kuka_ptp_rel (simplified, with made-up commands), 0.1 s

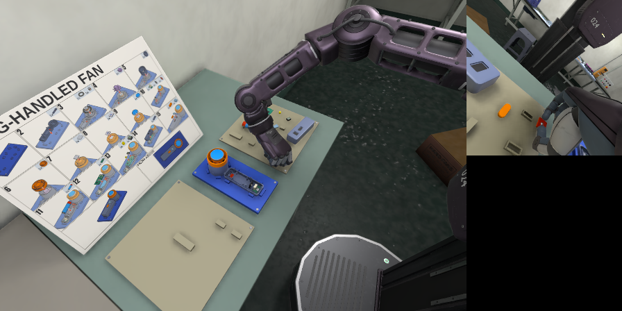R joints 93 20 -124 70 142 -82 -133, 450 -74 7, -4 8 -100, -96 27 6, 5, tips 14 26 91, 15 49 92, 5 38 53, -8 35 47, -18 35 43. Torso joints 599. Base. Camera 383 332 561, 27 -55 -79, -91 -42 -2

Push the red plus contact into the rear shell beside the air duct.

PTP_REL {A1 -0.28, A2 -0.27, A3 -0.26, A4 -0.37, A5 0.13, A6 0.21, A7 -0.28}
GRIP(0.0)
